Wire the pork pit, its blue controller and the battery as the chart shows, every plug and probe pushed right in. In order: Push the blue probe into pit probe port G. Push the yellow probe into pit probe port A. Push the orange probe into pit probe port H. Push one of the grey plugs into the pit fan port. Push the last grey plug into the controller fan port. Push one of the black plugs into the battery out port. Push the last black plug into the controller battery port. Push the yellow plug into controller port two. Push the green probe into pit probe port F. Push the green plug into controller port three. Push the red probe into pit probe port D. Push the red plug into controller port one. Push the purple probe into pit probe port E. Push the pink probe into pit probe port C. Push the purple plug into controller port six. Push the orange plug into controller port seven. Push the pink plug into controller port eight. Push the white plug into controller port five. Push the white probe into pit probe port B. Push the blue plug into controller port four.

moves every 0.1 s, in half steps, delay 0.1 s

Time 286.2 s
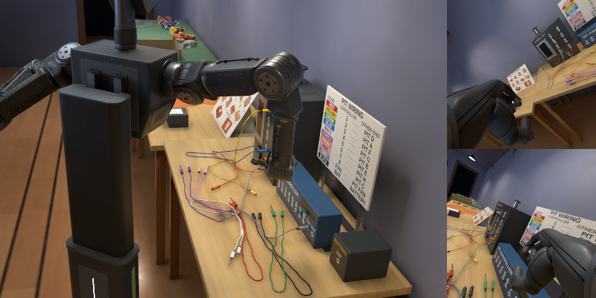C525 R554678600491582556544453577013t514522591i514558591m506537562r491534556l482533550e540584541 L365665699525594523431534436013t514479590i514443592m505464562r492466555l482467550e326649604

hold
hold
hold
hold
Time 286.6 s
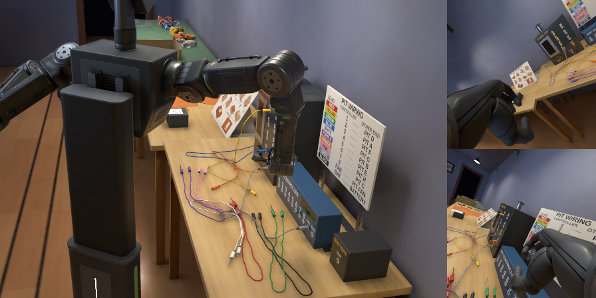C525 R554679602490582556543453577013t514522591i514558591m506537562r491534556l482533550e541584543 L363664698524594523432534435013t514479590i514443592m505464562r492466555l482467550e326649604

hold
R499514498500506504500
R500532493502512511500
R501562490504524521500
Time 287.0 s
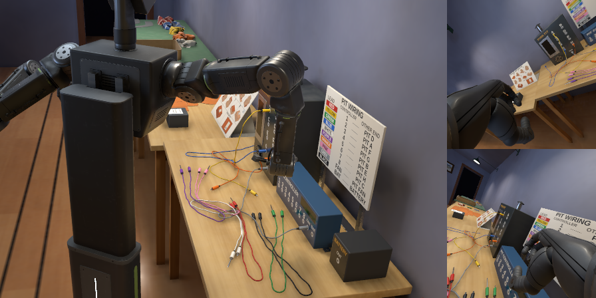C525 R554679602490582556545453576013t514522591i514558591m506537562r491534556l482533550e542586543 L363665698524594523432534435013t514479590i514443592m505464562r492466555l482467550e326649604

R501588490504534530500
R499608503502544534500e558596554
R496620516498550536500e566604577
R493622535494552536500e560610587
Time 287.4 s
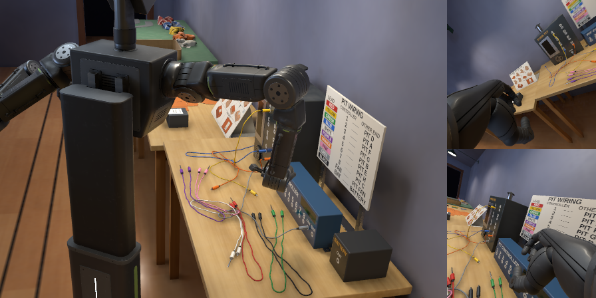C525 R554693601487579561565460565013t514522591i514558591m506537562r491534556l482533550e550600550 L363664698524594524432534435013t514479590i514443592m505464562r492466555l482467550e326649604

R490622548492554533500
R485618560488556531500
R483614569487556529500
R481610572483556527500
